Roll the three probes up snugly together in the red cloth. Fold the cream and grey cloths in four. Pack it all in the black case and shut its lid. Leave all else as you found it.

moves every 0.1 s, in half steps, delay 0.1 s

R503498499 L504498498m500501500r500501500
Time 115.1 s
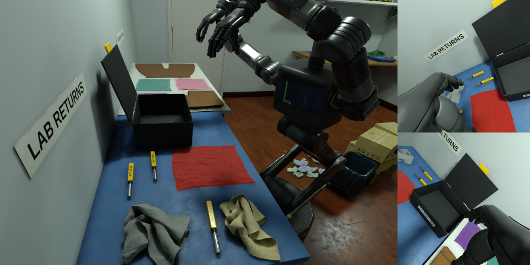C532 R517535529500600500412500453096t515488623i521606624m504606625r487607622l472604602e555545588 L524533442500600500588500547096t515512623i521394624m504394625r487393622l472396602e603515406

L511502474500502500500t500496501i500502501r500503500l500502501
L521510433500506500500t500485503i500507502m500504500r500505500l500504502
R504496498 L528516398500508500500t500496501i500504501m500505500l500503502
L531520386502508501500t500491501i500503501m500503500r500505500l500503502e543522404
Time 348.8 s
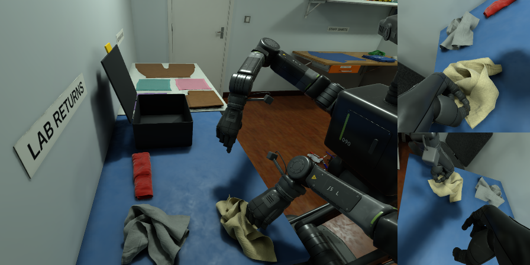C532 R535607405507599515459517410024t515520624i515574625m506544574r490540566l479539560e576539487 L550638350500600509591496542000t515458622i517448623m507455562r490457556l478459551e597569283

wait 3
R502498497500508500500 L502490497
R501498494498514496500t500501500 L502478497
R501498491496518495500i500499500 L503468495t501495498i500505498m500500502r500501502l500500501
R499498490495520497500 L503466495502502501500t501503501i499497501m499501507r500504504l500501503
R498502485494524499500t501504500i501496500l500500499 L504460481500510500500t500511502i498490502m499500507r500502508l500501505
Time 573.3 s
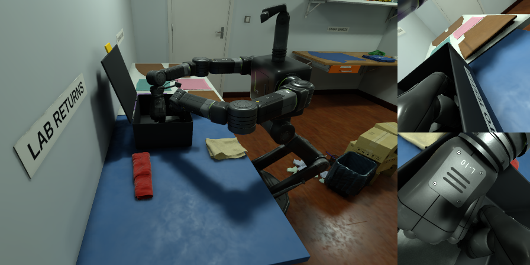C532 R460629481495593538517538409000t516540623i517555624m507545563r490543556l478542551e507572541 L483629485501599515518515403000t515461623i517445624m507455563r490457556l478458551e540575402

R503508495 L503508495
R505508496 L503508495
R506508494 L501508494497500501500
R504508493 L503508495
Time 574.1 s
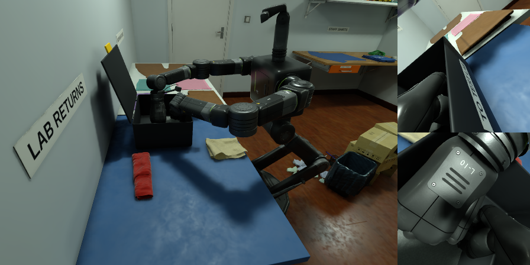C532 R460633478495593538516538409000t516540623i517555624m507545563r490543556l478542551e508575538 L484633482501599513518513402000t515461623i517445624m507455563r490457556l478458551e541577401

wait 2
L502498501
hold
Ri501488495
R503496502t500511496i501489496
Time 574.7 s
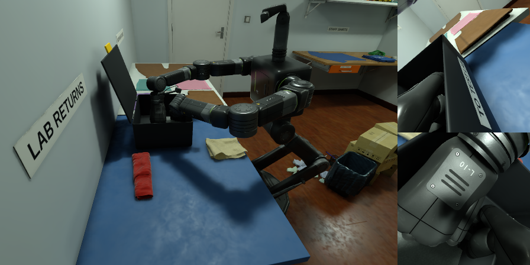C532 R460634477495593538517538409000t516540623i516555624m507545563r490543556l478542551e508575536 L484634482501599513518512402000t515461623i517445624m507455563r490457556l478458551e541578401

Ri502490496
Rt500507498i501493498m500500502r500499501l501499501 L503496499t501490497i501508497m500500502r500501502l500501501
R502496501t500499500i500499500m500497504r500498503l501498503 Lt501498500i500501500m500501503r500503504l501502503
Rt499493501i499504501m500499509r500497507l501497506 Lt500505501i499495501m500501509r500502508l501502507
Rt499493501i499505501m500500506r500498507l500499506 Lt500506501i499494501m500501505r500501505l501501504
R503498502t499494501m500500504l500499504 Lt500506500i499495501l500500502
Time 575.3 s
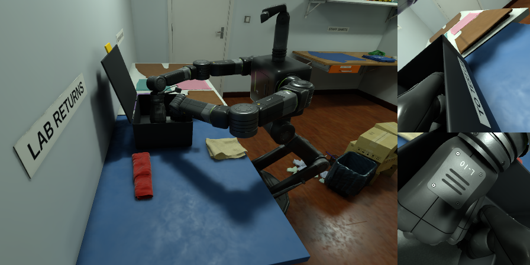C532 R460634477495593538517538409000t515538624i516557625m507543568r490541560l479540555e508575536 L484634481501599513518512402000t515463624i516443625m507456567r490460560l478461555e542578400

Rt500497500m500500502 Lm500500502r500500502l500500502
Rt500496500i499504500m499500502r500500502l500500502 Lt500504500i499497500
Ri500503500m499500502 Lr500500502
Rm500500502 Lm499500502r500500502l501500501
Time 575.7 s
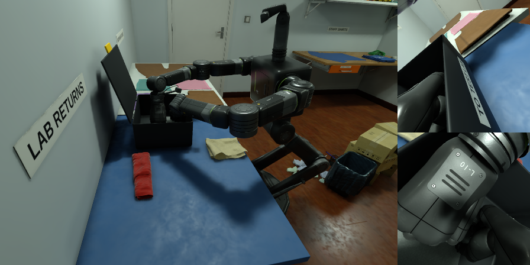C532 R460634477495593538517538409006t515532624i515562626m507543572r490540565l479539559e508575536 L484634481501599513518512402007t515469624i515438625m507456571r490460564l478461558e542578400

Ri500502500 L502496501t500502500i500497500
R502496501t501497500i500504500 Lt500503500i500496500m500500502
hold
Rt500497500
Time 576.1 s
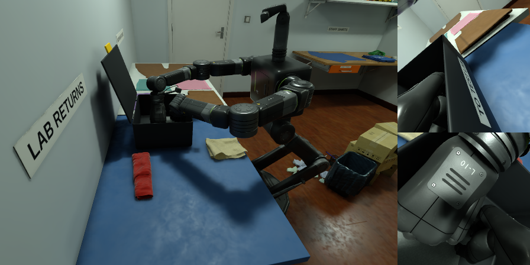C532 R460634477495593538516538409010t515529624i515565625m507543574r490540566l478539560e508575536 L484634481501599513518512402012t515472624i515435625m506456573r490460566l479461559e542577400

Rt500498500 Lt500502500i499498500
R503496502t500496500i500503500 Lt500503500i499496500
Ri499503500 Lt500503500i500497500
L502496501
Ri500502500 L503496499t500502500i500499500
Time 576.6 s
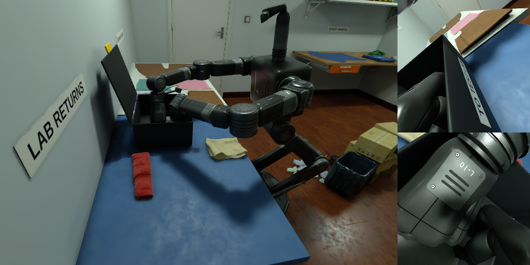C532 R460634477495593538517538409017t515524624i515569626m507543574r490540566l478539560e508575536 L484634481501599513518512402018t515476624i515430625m507456574r490460566l479461559e542577400

R504494498t500499500 L502494497i500499500
R504492493497500501500t500498500i500502500 L504492493i500498500e502492497
R506488490 L503490490i500499500
R505488491496500500500 L503488490t501501500i500499500
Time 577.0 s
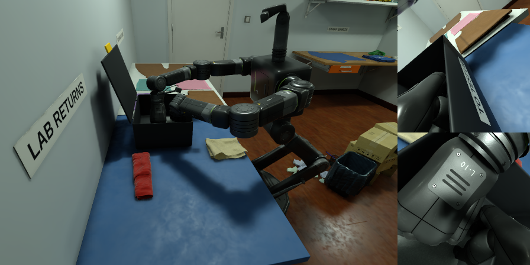C532 R460633476495593537517538409019t515523624i515571626m507543574r490540566l478539560e508575536 L484633480501599513518512402020t515477624i515429625m507456574r490460566l479461559e542577400

R505488491 L503490490i500499500
R503488490496500500500t500499500i500501500 L505488491t500502500
R504478493492500498500 L504478493497500501500i500499500
R501464498488500497500t500498500i500502500 L502464497496500500500t500502500i500499500
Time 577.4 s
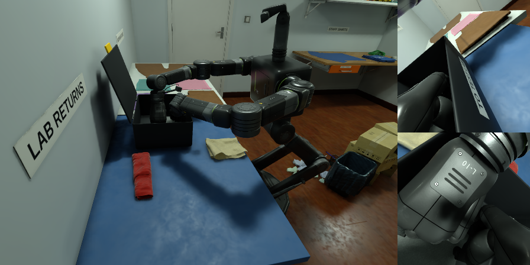C532 R461632474495594535517535408021t515522624i515572626m507543574r490540566l478539560e509574535 L484632478501599513518512402022t515478624i515428625m507456574r490460566l479461559e543576398

R501454503483500497500i500501500 L501456498494500499500i500499500
R501454503482500499500i500501500 L502454501492500498500i500498500
R501456503483500497500 L502456501492500498500t500501500
R501454503483500497500 L503454499493500500500e497466505
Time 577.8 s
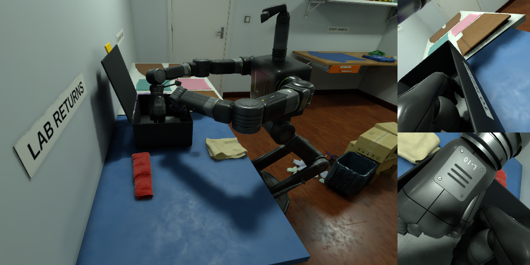C532 R461624473497597526517526405023t515520624i515574626m507543574r490540566l478539560e507572539 L484624477502600509518509402024t515480624i515426625m507456574r490460566l479461559e543571398

R502452501483500497500 L503454499494500499500e496466507
R501450503485500498500 L503450502494500499500e499466506
R501450503488500497500 L502450504e494472510
R501450505488500497500e497480510 L502448504496500500500
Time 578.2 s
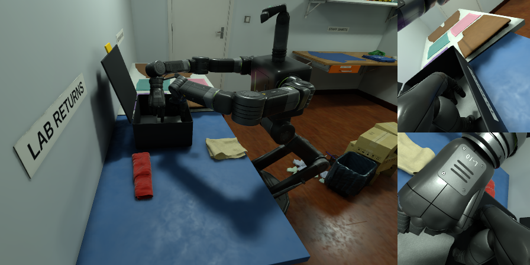C532 R461616472499599515518515403024t515520624i515574626m507543574r490540566l478539560e506570544 L485616477503600505518504402025t515480624i515425625m507456574r490460566l479461559e543565399

R502452504488500497500e498482511 L503450502496500500500
R500448504488500497500e501482510 L503450502494500499500
R500450504488500497500e500486507 L503450502494500499500
R500452507488502497500 L503452502494500499500t500502500i500498500
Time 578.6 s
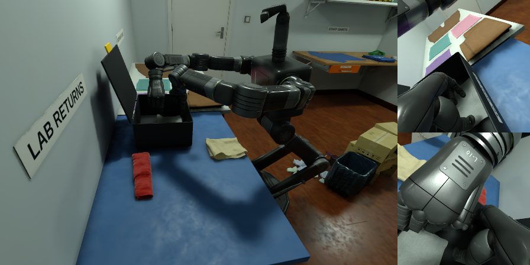C532 R460606472500600507518507402024t515520624i515574626m507543574r490540566l478539560e506567547 L485606477503600502518501402025t515481624i515425625m507456574r490460566l479461559e543559400

R506456522491510499500 L504458486497490501500
R511464544496522500500 L504470465499478502500t500502500
R515468560499530502500 L504476451499470502500t500503500i500498500
R517470561499530502500 L503478448499470502500
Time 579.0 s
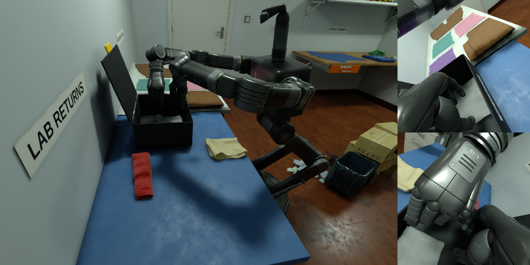C532 R461598476501600501511501401024t515520624i515574626m507543574r490540566l478539560e505565555 L485599474503600500524499403028t515482624i515424625m507456574r490460566l479461559e545554399

R517470561499530502500 L502478450501470503500t500504500i500497500
R515470560500530500500 L503478448501470503500t500502500i500498500e541480466
R515470560500530500500 L504478451499470502500t500504500i500496500
R515470560500530500500e519478570 L505476449499468502500t501502500i500498500
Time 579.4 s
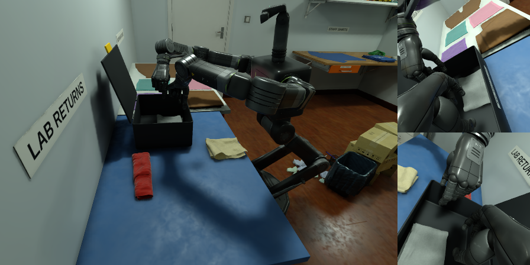C532 R464593488500600500490500400024t515520624i515574626m507543574r490540566l478539560e507562573 L485595464502600500544500410033t515486624i515421625m507456574r490460566l479461559e553551392

R514470562499532502500e522478569 L505478449499468502500t501504500i500496500
R515472558499530502500e525476564 L502478450501470503500t500503500
R512480539500520500500e518486541 L502484466499480502500
R506490517e506494513
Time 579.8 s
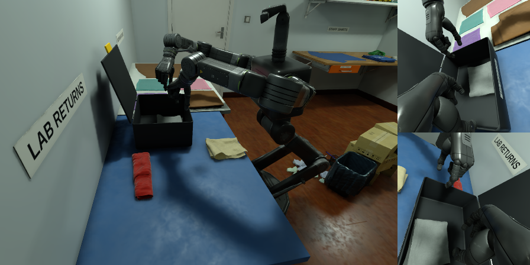C532 R466587499499600500470500405024t515520624i515574626m507543574r490540566l478539560e511558587 L486591454501600500562500421038t515489624i515417625m507456574r490460566l479461559e560548386

hold
R500498500500500500500
R502498501
hold
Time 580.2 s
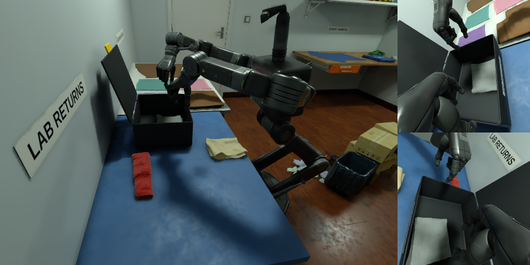C532 R467586501500600500466500406024t515520624i515574626m507543574r490540566l478539560e512557589 L485590451500600500565500424039t515490624i515416625m507456574r490460566l479461559e562547386

hold
hold
Lt500502500i500497500m500501503
Lt500508501i502490501m499497520r500503509l500501504
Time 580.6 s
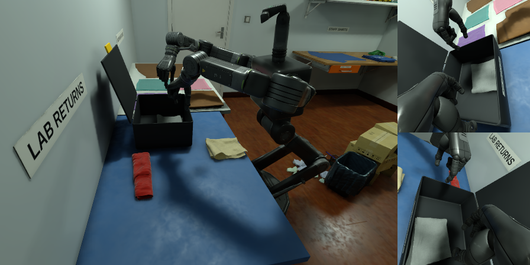C532 R467586502500600500466500406024t515520624i515574626m507543574r490540566l478539560e512557589 L486590452500600500565500424039t515490624i515416625m507456574r490460566l479461559e562547386

Lt500516500i504486501m498475542r499494534l501501523
Lt500518499i505483499m498450544r497462553l497480545
Lt500513498i504489498m499444528r498436543l493444540
Li502494498m500469508r499446519l492437517
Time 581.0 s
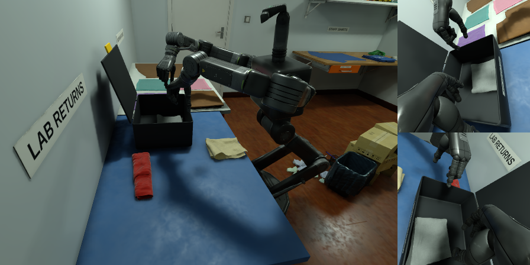C532 R467586502500600500466500406024t515520624i515574626m507543574r490540566l478539560e512557589 L486590452500600500565500424084t515509624i520398625m504421623r488440615l478453598e562547386

Lm500482500l497461499
Lr500488498l499483494
R503498502 L501498498i500498499m500495499r500494498
R510496515500502500500 L491504480500488500500
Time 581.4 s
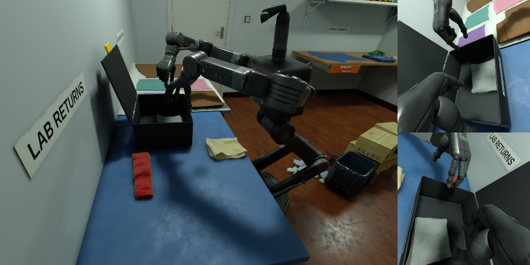C532 R467586502500600500466500406024t515520624i515574626m507543574r490540566l478539560e512557589 L486590452500600500565500424096t515512623i521397625m504394625r488396622l472398604e562547386

R518494529500504500500 L477510456500476500500t500499500i500498499m500502500r500500499l500499500
R523490539500506500500 L468514439500466500500t500496501i500499500r500501500
R526490539500508500500 L468514437500466500500t500498501r500502500l500501501
R526490539500508500500 L470514438499466502500i500498499m500501500
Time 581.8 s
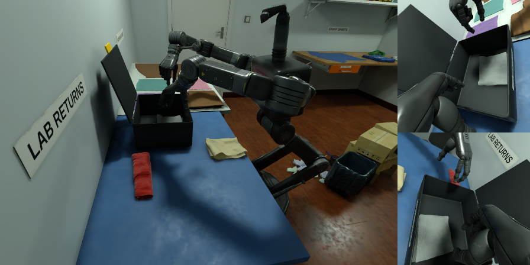C532 R470585507500600500464500407024t515520624i515574626m507543574r490540566l478539560e514557594 L481592443501600500576500435096t515510624i521399626m504396625r488395621l472397603e563548384

R526492539500506500500 L468516439499466502500t500499500m500502500r500502500l500502501
R525492540500506500500 L468516437499464502500e503496499
R525492540500506500500 L467516438500466500500t500499500i500501500m500502500r500501500
R525490540500508500500 L467514438500466500500
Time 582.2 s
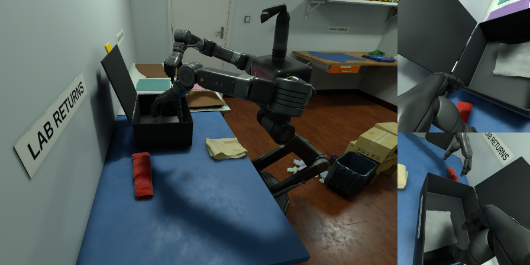C532 R474584514500600500459500409024t515520624i515574626m507543574r490540566l478539560e518558602 L474596431500600500589500455096t515508624i521398625m504397625r488397621l472401605e565549383

R525490540500508500500 L467514438500466500500t500499500i500502500m500502500r500502500l500499499
R526492539500506500500 L468514437499466502500
R524492538501506498500 L468516439499466502500
R524492538501508498500 L468530448499466502500
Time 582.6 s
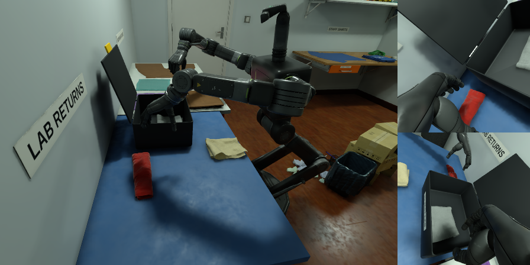C532 R479583522499600500455499411024t515520624i515574626m507543574r490540566l478539560e523558609 L468599419500600500597500476093t515507624i521400625m504399625r488399621l473403606e564549383

R521494538500508500500 L466546459500468500500e475506515
R521496538500508500500 L466556468498470499500
R520496537500508500500 L466558468498470499500
R521494536500508500500 L467560469499470502500
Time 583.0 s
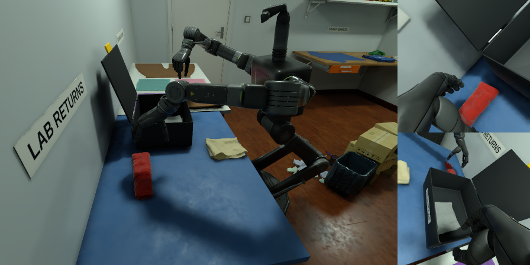C532 R483582529500600500450500413024t515520624i515574626m507543574r490540566l478539560e528559615 L461608410501600500600499497093t515507624i521400625m504400625r488399621l473403606e560550386

R522494537500510500500 L467560466499468502500
R523494535500510500500 L466558468499470502500
R522494534500508500500 L467554469499470502500
R513496524e520496517 L478536478499480502500
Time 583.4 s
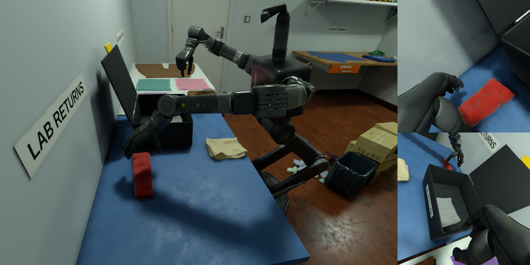C532 R487581536499600500445499417024t515520624i515574626m507543574r490540566l478539560e534560621 L454620404500600500598500518093t515507624i521400625m504400625r488399621l473403606e554555389

L492516490e486502512
Le494494506
L503494499500500500500
R503498499500502500500
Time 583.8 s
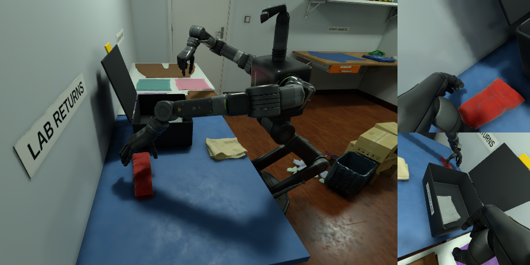C532 R488581539500600500444500417024t515520624i515574626m507543574r490540566l478539560e537559623 L451624402500600500597500525093t515507624i521400625m504400625r488399621l473403606e551556392

hold
L502498501
R503498499
hold
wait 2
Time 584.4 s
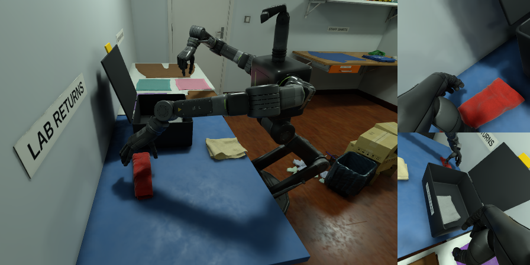C532 R488581539500600500443500418024t515520624i515574626m507543574r490540566l478539560e537559623 L451624402500600500597500525093t515507624i521400625m504400625r488399621l473403606e551556392

R502498497
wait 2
R502498501
hold
L502504501t500499500m500501500l499497499
L502516501
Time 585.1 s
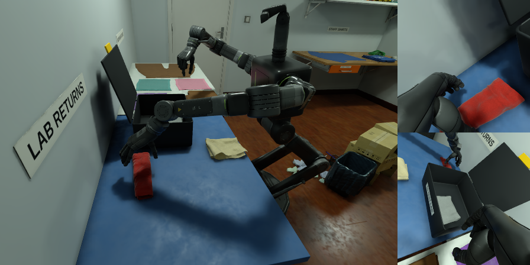C532 R488581538500600500443500418024t515520624i515574626m507543574r490540566l478539560e537559623 L451624402500600500597500525093t515507624i521400625m504400625r488399621l473403606e551556392

L502526501t500499500i500501500m500501500r500501500
L502530501
L502530501t500499500i500501500m500501500r500502500l500501500
L504530500
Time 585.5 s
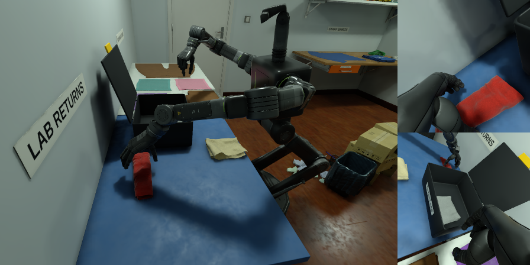C532 R488581538500600500443500418024t515520624i515574626m507543574r490540566l478539560e537559623 L451628402500600500597500525090t515506624i521401625m504400625r488400621l472400605e550559392

L503526499
L502520501
L502514501
L502510501
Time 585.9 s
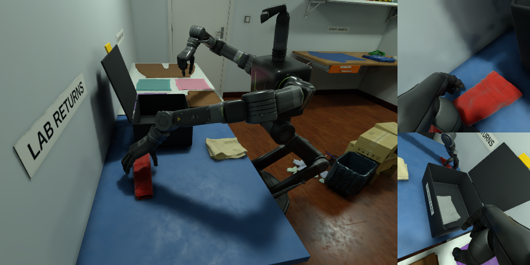C532 R488581538500600500443500418024t515520624i515574626m507543574r490540566l478539560e537559623 L451634402500600500597500525089t515505624i521401625m504401625r488401621l472402605e549561392

L503510499
L503512499
L503510499
hold
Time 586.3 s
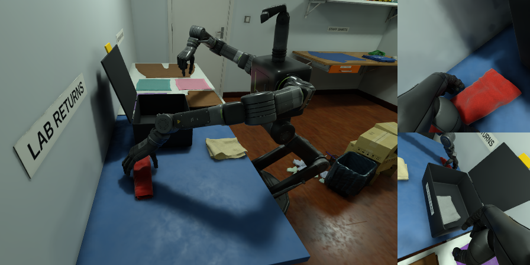C532 R488581538500600500443500418024t515520624i515574626m507543574r490540566l478539560e537559623 L452637402500600500597500524089t515505624i521401625m504401625r488401621l472401605e549563392

L502500501
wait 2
Lt500497500i500503500m500503500r500503500l500502501
Lt500495501i500503501m500501500
Lt500489501i500506501m500503500r500505500l500504502
